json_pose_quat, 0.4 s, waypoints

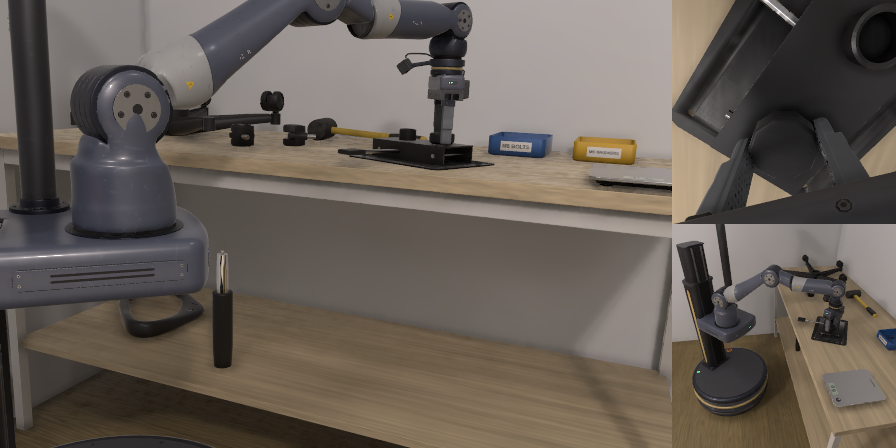R 689 184 856, 0 0 -100, 29 96 0, 51. Camera 1 -962 956, 37 91 -21, 93 -37 3
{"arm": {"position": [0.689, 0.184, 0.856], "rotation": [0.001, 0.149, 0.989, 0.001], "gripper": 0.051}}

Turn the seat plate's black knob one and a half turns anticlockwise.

{"arm": {"position": [0.690, 0.184, 0.856], "rotation": [0.004, 0.115, 0.993, 0.008], "gripper": 0.068}}
